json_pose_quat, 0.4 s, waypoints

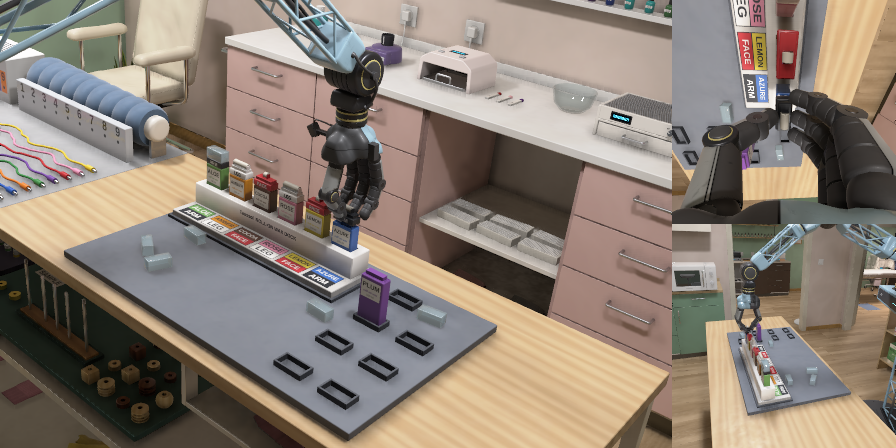R 877 133 1015, 5 1 -100, 93 37 5, 14, tips 0 -20 175, 30 15 177, 0 18 178, -30 17 178. Camera 172 -1129 1692, 43 79 -44, 89 -44 8
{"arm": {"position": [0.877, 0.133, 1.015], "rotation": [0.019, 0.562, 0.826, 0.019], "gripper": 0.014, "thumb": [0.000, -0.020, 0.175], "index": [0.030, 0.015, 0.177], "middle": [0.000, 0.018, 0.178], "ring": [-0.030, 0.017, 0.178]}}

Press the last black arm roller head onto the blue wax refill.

{"arm": {"position": [0.876, 0.132, 0.994], "rotation": [0.029, 0.562, 0.826, 0.037], "gripper": 0.000, "thumb": [0.000, -0.016, 0.174], "index": [0.030, 0.014, 0.177], "middle": [0.000, 0.014, 0.177], "ring": [-0.030, 0.016, 0.178]}}
